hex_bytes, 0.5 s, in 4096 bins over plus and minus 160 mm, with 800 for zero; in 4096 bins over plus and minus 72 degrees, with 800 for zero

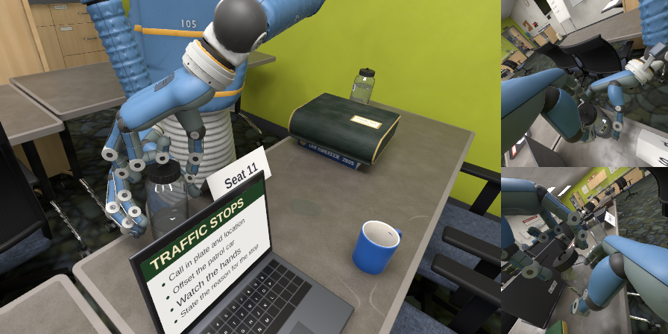R -157 462 502, 69 43 -59, -65 -1 -76, 120, tips 26 1 198, 37 147 200, 7 147 199, -22 149 194. L -154 358 502, 0 100 1, 98 0 18, 86, tips 27 -19 198, 42 -130 200, 11 -131 200, -18 -65 105. Camera 559, 4 57 82, 100 -7 0

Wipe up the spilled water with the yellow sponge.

8008008008008008003748008008008008008008008008008008008007FE7FD7728008008006FB8008008008008008008008008008017FD80F
